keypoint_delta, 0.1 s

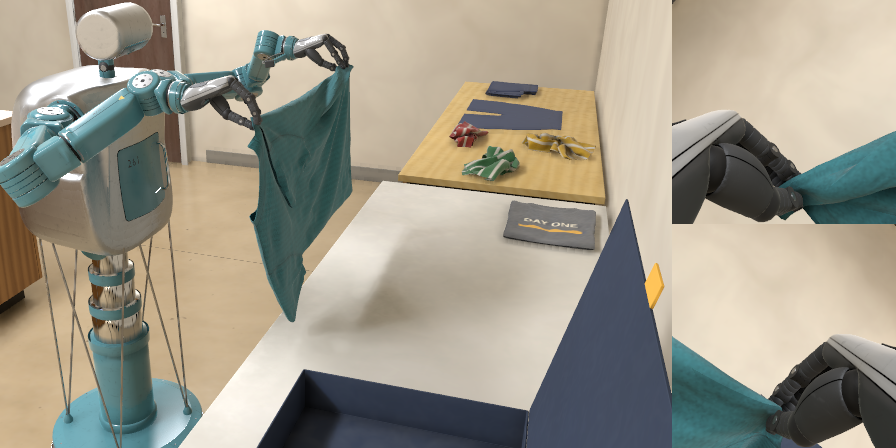R -155 354 1369, 76 61 -23, 59 -79 -17, 0, tips 11 37 124, 21 51 125, 4 54 128. L 18 353 1950, 76 61 -22, -59 79 18, 2, tips 11 -36 125, 22 -51 126, 5 -55 127. Base. Camera 890, 1 39 92, 100 -1 0

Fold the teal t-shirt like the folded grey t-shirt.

R500500500502496499497503501t507531486i498483492m501485491 L500500500502496500497503501t508467485i496522489m500513493 B500500500
